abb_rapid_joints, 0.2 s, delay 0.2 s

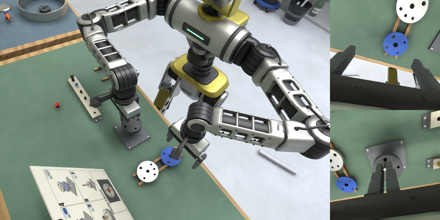R joints 83 12 -80 88 -97 99 -95, 441 2 125, 0 0 -100, -18 -98 0, 6. L joints 98 57 -98 118 -87 87 -125, 387 220 123, 0 0 -100, -10 -100 0, 110. Torso joints 430. Base. Camera 699 308 756, -50 -31 -81, -67 73 14
T_ROB_R: MoveAbsJ [83.3,12.3,-79.7,87.7,-97.2,98.6,-95.3], vmax, fine, tool0;
T_ROB_R: g_MoveTo 6.5;
T_ROB_L: MoveAbsJ [97.7,57.0,-97.7,117.9,-86.8,86.8,-125.1], vmax, fine, tool0;
T_ROB_L: g_MoveTo 110.0;
Set_torso [430.5];
Set_base [0.0,0.0,0.0];

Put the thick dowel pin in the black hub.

T_ROB_R: MoveAbsJ [82.7,12.4,-80.1,87.7,-97.7,98.0,-95.3], vmax, fine, tool0;
T_ROB_R: g_MoveTo 0.0;
